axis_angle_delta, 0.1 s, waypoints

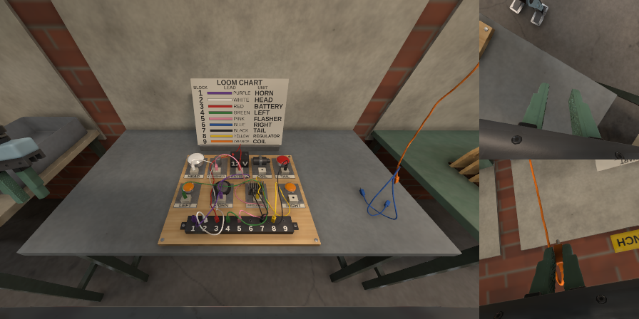R 534 -425 717, 81 0 -59, 1 100 0, 11. L 384 474 232, -27 -10 -96, -31 95 -1, 28. Base. Head 0 45. Camera 182 2 544, 71 0 -70, 0 -100 0

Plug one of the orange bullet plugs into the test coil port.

right position: 0.1 -0.2 -0.2; rotation: -0.15 0.99 0.06 0.7; gripper: 0.0
left position: 0.1 -0.2 0.1; rotation: 0.09 -0.41 -0.91 0.8
base: 0.0 0.0 0.0
head: 0.0 -0.6
